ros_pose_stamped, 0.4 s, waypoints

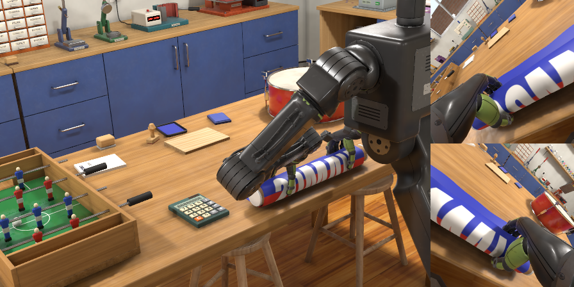R 332 -117 40, 8 1 -100, 100 0 8, 56, tips 15 11 124, 21 82 126, 4 82 126, -13 82 122, -27 80 109. L 338 135 40, 9 2 -100, -100 -2 -9, 56, tips 15 -10 125, 21 -81 126, 4 -82 125, -13 -82 122, -27 -81 109. Base. Camera -843 1207 851, 75 -54 -39, -60 -79 -6
right_pose: {position: {x: 0.3316, y: -0.1167, z: 0.0395}, orientation: {x: 0.707, y: 0.706, z: 0.033, w: 0.027}}
right_gripper: {position: 0.0562}
right_thumb: {thumb_x: 0.0150, thumb_y: 0.0111, thumb_z: 0.1244}
right_index: {index_x: 0.0212, index_y: 0.0822, index_z: 0.1256}
right_middle: {middle_x: 0.0041, middle_y: 0.0824, middle_z: 0.1255}
right_ring: {ring_x: -0.0127, ring_y: 0.0821, ring_z: 0.1219}
right_little: {little_x: -0.0270, little_y: 0.0803, little_z: 0.1093}
left_pose: {position: {x: 0.3378, y: 0.1355, z: 0.0401}, orientation: {x: -0.712, y: 0.701, z: -0.027, w: 0.038}}
left_gripper: {position: 0.0563}
left_thumb: {thumb_x: 0.0146, thumb_y: -0.0101, thumb_z: 0.1245}
left_index: {index_x: 0.0212, index_y: -0.0810, index_z: 0.1256}
left_middle: {middle_x: 0.0038, middle_y: -0.0817, middle_z: 0.1253}
left_ring: {ring_x: -0.0126, ring_y: -0.0824, ring_z: 0.1217}
left_little: {little_x: -0.0275, little_y: -0.0810, little_z: 0.1093}
base: {forward: 0.0000, left: 0.0000, turn_left: 0.000}

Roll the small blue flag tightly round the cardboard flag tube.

right_pose: {position: {x: 0.3262, y: -0.1171, z: 0.0322}, orientation: {x: 0.703, y: 0.700, z: 0.089, w: 0.084}}
right_gripper: {position: 0.0412}
right_thumb: {thumb_x: 0.0157, thumb_y: 0.0243, thumb_z: 0.1234}
right_index: {index_x: 0.0211, index_y: 0.0763, index_z: 0.1252}
right_middle: {middle_x: 0.0041, middle_y: 0.0796, middle_z: 0.1254}
right_ring: {ring_x: -0.0121, ring_y: 0.0796, ring_z: 0.1216}
right_little: {little_x: -0.0271, little_y: 0.0786, little_z: 0.1094}
left_pose: {position: {x: 0.3324, y: 0.1354, z: 0.0316}, orientation: {x: -0.709, y: 0.694, z: -0.084, w: 0.095}}
left_gripper: {position: 0.0413}
left_thumb: {thumb_x: 0.0159, thumb_y: -0.0244, thumb_z: 0.1236}
left_index: {index_x: 0.0210, index_y: -0.0765, index_z: 0.1253}
left_middle: {middle_x: 0.0037, middle_y: -0.0793, middle_z: 0.1249}
left_ring: {ring_x: -0.0120, ring_y: -0.0799, ring_z: 0.1215}
left_little: {little_x: -0.0279, little_y: -0.0792, little_z: 0.1087}
base: {forward: 0.0001, left: 0.0000, turn_left: 0.000}
